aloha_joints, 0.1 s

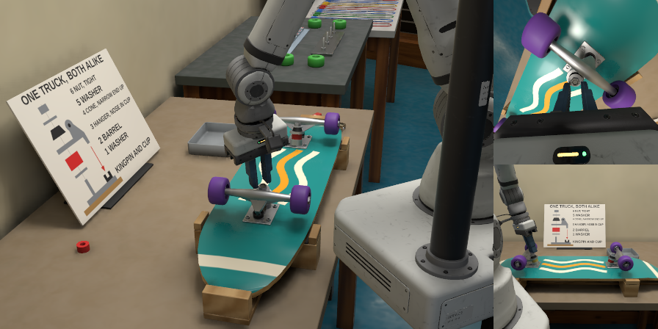R joints -58 19 133 -28 32 -101, 303 278 963, 20 -16 -97, -4 98 -17, 18. Torso joints 553. Base. Camera -651 718 1489, 83 -36 -43, -41 -91 -3
[-1.005, 0.332, 2.328, -0.492, 0.565, -1.761, 0.16, 0.553, 0.000, 0.000, 0.000]

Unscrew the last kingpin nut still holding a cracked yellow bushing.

[-1.004, 0.325, 2.337, -0.498, 0.566, -1.321, 0.16, 0.553, 0.000, 0.000, 0.000]
